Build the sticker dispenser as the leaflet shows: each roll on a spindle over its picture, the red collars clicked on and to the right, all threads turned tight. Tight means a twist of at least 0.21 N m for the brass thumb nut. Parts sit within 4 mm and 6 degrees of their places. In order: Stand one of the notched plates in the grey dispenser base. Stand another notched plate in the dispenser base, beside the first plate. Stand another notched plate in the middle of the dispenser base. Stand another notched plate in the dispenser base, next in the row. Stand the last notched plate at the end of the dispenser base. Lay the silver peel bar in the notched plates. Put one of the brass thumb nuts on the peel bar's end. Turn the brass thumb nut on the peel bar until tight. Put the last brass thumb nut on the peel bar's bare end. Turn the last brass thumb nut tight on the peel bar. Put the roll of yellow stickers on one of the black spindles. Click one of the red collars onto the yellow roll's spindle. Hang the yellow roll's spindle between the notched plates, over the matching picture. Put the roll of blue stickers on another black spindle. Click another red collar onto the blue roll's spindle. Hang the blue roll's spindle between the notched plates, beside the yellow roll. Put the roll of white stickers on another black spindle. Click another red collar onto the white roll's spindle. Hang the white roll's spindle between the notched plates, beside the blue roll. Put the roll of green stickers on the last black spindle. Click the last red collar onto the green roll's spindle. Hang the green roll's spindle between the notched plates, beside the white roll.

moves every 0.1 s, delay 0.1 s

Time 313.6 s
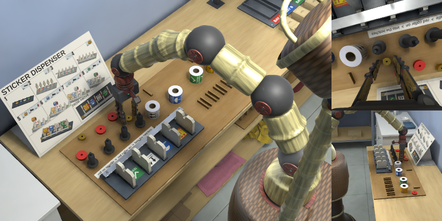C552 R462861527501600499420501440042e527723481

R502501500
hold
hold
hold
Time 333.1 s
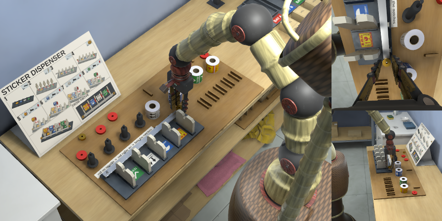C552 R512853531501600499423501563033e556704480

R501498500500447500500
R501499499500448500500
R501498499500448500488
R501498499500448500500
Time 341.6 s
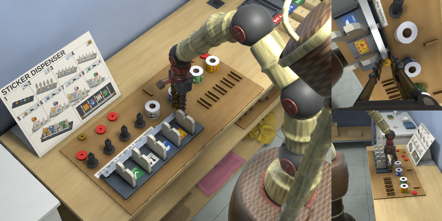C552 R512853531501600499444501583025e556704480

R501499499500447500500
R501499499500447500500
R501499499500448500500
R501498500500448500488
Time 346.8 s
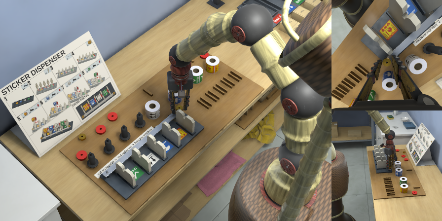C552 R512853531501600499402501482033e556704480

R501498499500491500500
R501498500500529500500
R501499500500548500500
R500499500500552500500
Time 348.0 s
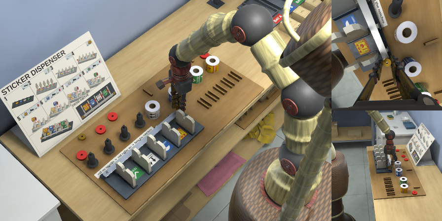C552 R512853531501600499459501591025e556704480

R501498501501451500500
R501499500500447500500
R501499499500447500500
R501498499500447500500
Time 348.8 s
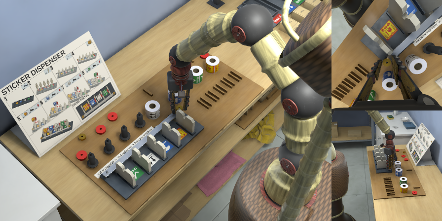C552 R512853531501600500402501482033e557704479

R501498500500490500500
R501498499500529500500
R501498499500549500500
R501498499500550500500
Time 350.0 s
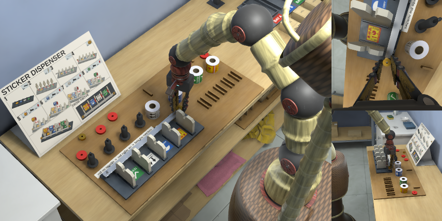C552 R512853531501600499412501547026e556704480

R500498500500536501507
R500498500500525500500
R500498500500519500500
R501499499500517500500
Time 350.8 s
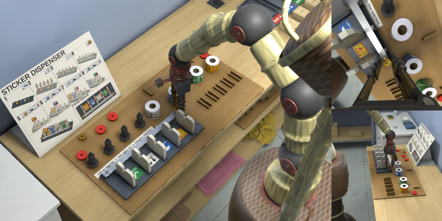C552 R512853531501600500466501594033e556704480

R501499500500450500500
R501499500500448500500
R501499500500448500500
R501498500500447500500
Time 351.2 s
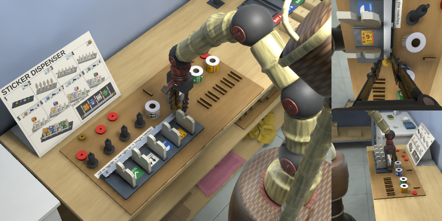C552 R512853531501600500417501556033e557704479

R501498499500447500500
R501498499500448500488
R500499499500448500500
R500499500500452500500
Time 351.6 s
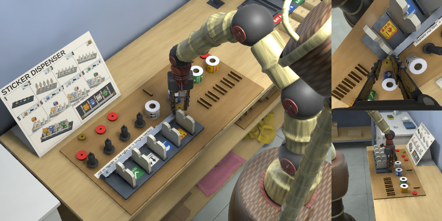C552 R512853531500600500402500482033e557703479

R501499500500469500500
hold
R501498499
hold
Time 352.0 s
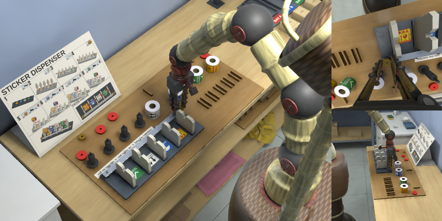C552 R512853531500600500420500440026e557704480

hold
hold
R501498499500521500500
R501498499500542500500
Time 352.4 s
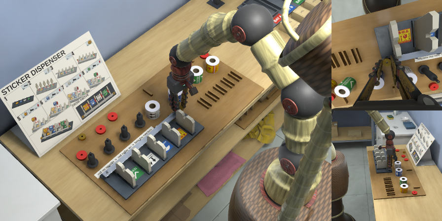C552 R512853531500600500420500440026e557704479

R501498499500552500500
R501498499500552500500
R500498499500552500500
R500498500500552500500
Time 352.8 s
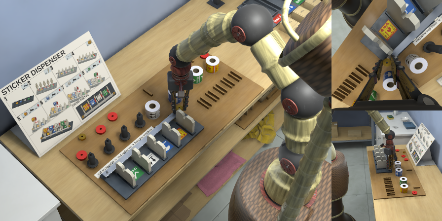C552 R512853531501600500400501504026e557704479

R500498500500552501500
R500498500500552501510
R500498500500553501507
R500498500501546500500
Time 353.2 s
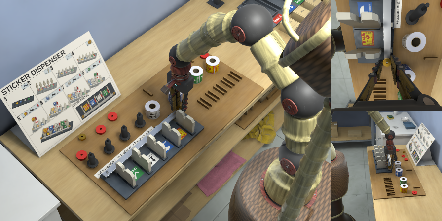C552 R512853531501600499430501572026e556704480

R500498500501510500500
R500498500500471501500
R502498500500451500500
R502498500500447500500
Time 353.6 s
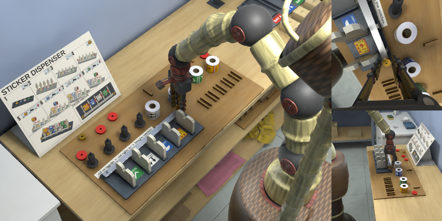C552 R512853531501600500444501583033e556704480

R501499499500448500500
R501499499500448500500
R501499499500448500500
R501498499500448500488
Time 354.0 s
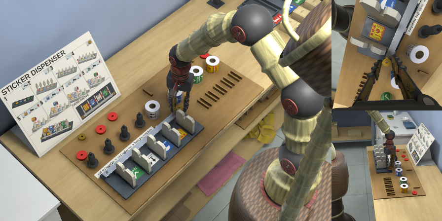C552 R512853531501600500402501520033e557704480

R501498500500448500500
R501498500500455500500
R501499500500490500500
R501499499500529500500
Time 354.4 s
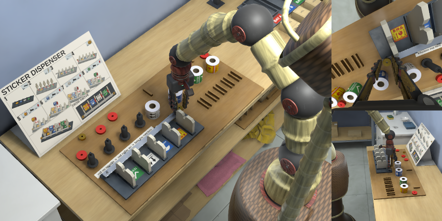C552 R512853531500600499413500450032e557704480

R501499499500548500500
R500499499500552500500
R500499499500552500500
R500499500500553500500
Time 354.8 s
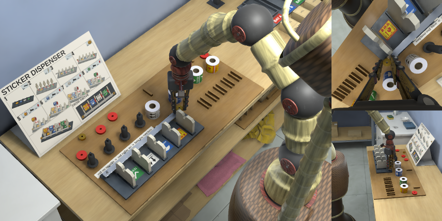C552 R512853531501600499400501503026e557704480

R500499500500553500500
R500498500500552500510
R500498500501552500507
R500498500501545500500
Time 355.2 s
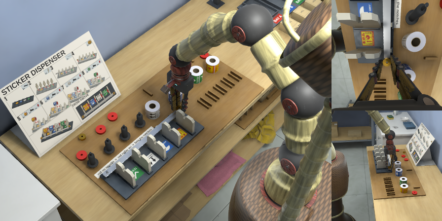C552 R512853531501600499431501572026e556704480

R500498500500510501500
R500498501500471501500
R500498501500451500500
R500498500501447500500
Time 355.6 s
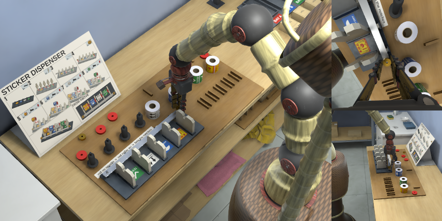C552 R512853531501600499444501583025e556704480

R501499500500447500500
R502499499500447500500
R501498500500448500500
R501498499500448500488
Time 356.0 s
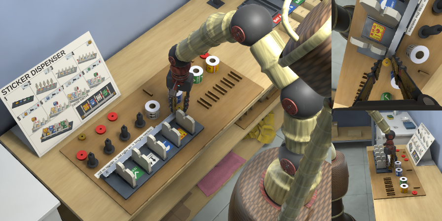C552 R512853531501600499402501520033e556704480

R501498499500448500500
R501499499500455500500
R501499500500490500500
R501499500500529500500
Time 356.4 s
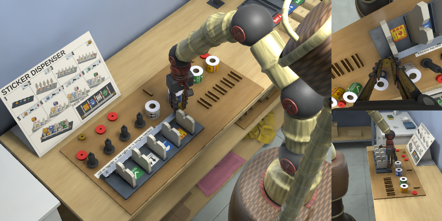C552 R512853531501600500413500450026e557704479

R501499500500548500500
R501499500500552500500
R501499500500552500500
R501499499500553501500
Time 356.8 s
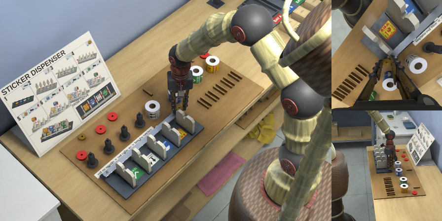C552 R512853531501600499400501503025e556704480

R501498499500553501500
R501498500500552500510
R501498500500552500508
R501498500501548500500
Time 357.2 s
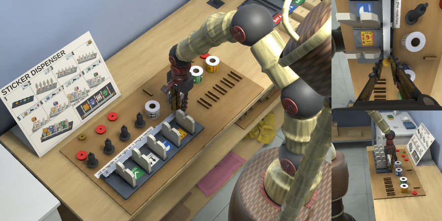C552 R512853531501600499431501572025e556704480

R501498500500500500500
hold
R501499499
hold
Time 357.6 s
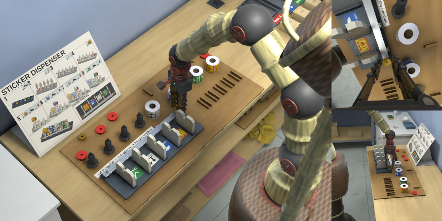C552 R512853531501600499445501584033e556704480

hold
R501498499500501500483
R500499500500507500500
R500499500501512501500
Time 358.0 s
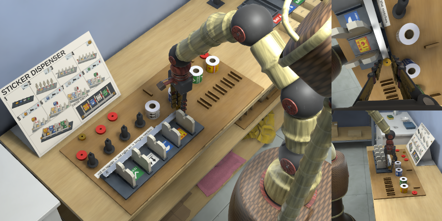C552 R512853531501600499447501585027e556704480

R500499500501511501500
R500498500500507500500
R500498500500504500500
hold
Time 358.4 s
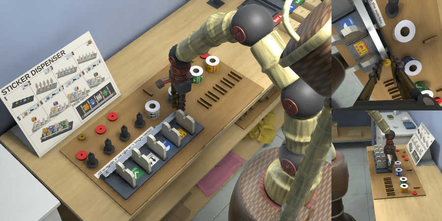C552 R512853531501600499458501591025e556704480

hold
R500498500500501500510
R500498500500501500509
hold
hold
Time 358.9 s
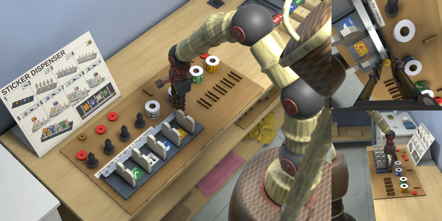C552 R512853531501600499459501591025e556704480

hold
hold
hold
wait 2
R502499499
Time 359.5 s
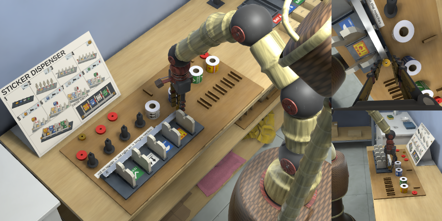C552 R512853531501600499459501591034e556704480

hold
hold
hold
R501492500
R501483499
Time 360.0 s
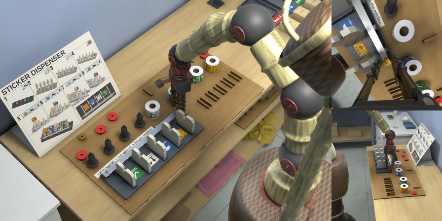C552 R512853531501600499459501591034e556704480

R499469499
R495461497500498500500
R479463494500493500500
R463475488500488500508
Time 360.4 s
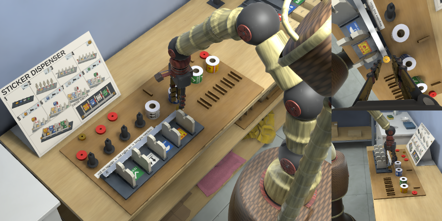C552 R511842531501600500458500591034e560698475

R451488485500485500500
R447496484500484500500
R447499484499483500500
R448498484499483501500
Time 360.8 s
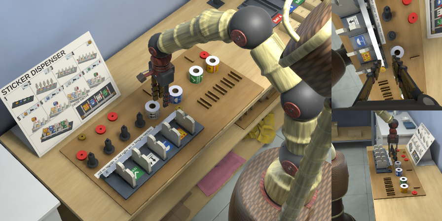C552 R492836526501600500441501581037e552699472

R449498484500483501500
R449498484500483501500
R448498484500483501500
R448499485499483501500
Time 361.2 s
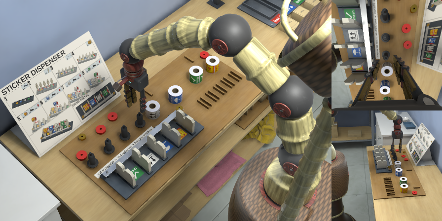C552 R470836519502600500423501564042e540705471

R449499485499483501500
R449499485500483502500
R449498485500483502500
R449498485500484501500
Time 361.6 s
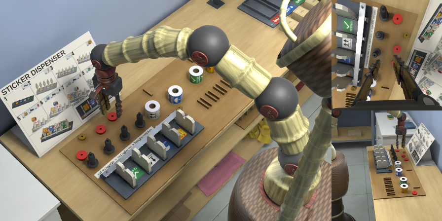C552 R447836513502600500409502542042e527713469

R451502485500484501500
R454508486500485501500
R466519490499488501500
R478529494499492501500
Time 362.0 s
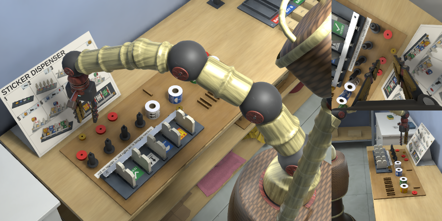C552 R425838506502600500402502520042e514726468

R490534497
R498533499500499502500
R502526501
R503517501
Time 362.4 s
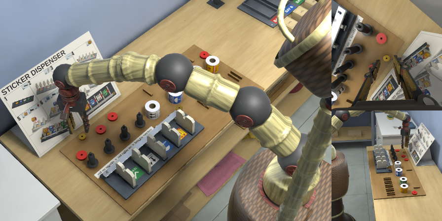C552 R418852504502600499401502512042e507737469

R502508501
R502502500
hold
hold
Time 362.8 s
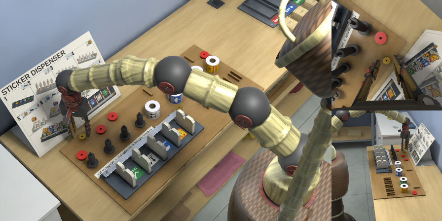C552 R419857504501600499401501512042e506739469

hold
hold
R502498501
hold
hold
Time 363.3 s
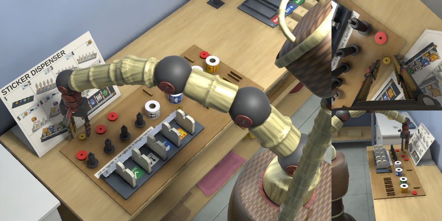C552 R419857505501600499401501512042e506739469

hold
R502498500
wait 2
R502504501
R502511501501500500475
R502515500
R501512500
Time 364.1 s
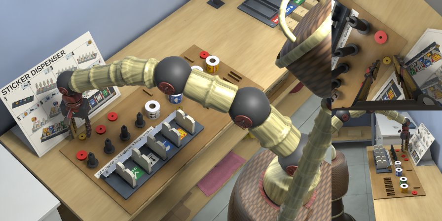C552 R419859505501600500401501512042e506741469

R502506500
R502501500
hold
R502498500
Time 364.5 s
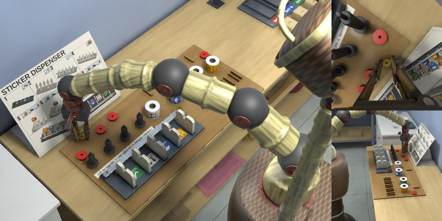C552 R419863505501600500401501512026e505743470

hold
hold
R502492500
R502483500
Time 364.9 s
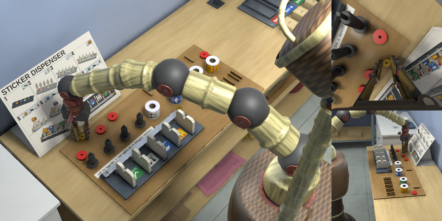C552 R419863505501600500401501512025e505743470

R502469500500500500490
R502459499500499500500
R504453495500491500500
R508456490499482500500
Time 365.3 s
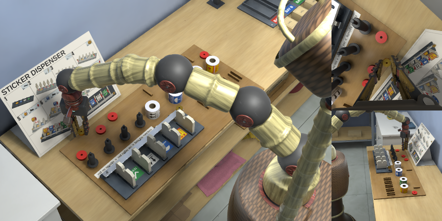C552 R419853505500600500401500512025e508736468

R511468485499475499500
R513480483500470499500
R513491481500468499500
R512494481500468500500
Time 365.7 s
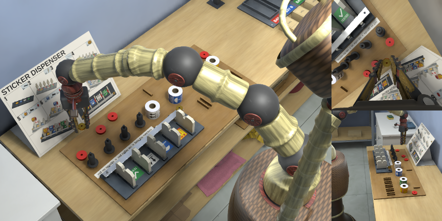C552 R423839499501600500402500478025e513726464

R513497482500468500500
R513497483500468500500
R513497482500468500500
R513498482499468500500
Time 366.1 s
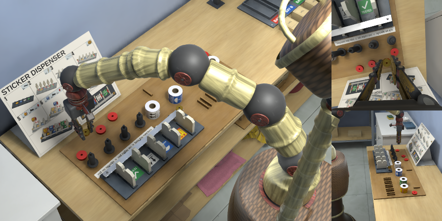C552 R428838491500600500423500436025e517720460

R513498482499468500500
R513498482500468500500
R513498482500468500500
R513498482500468499500
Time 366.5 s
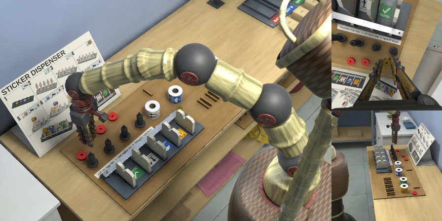C552 R432838484500600500461500408025e520715456

R513498482500468499500
R513498482500468500500
R513498482500468500500
R513498482500468500500
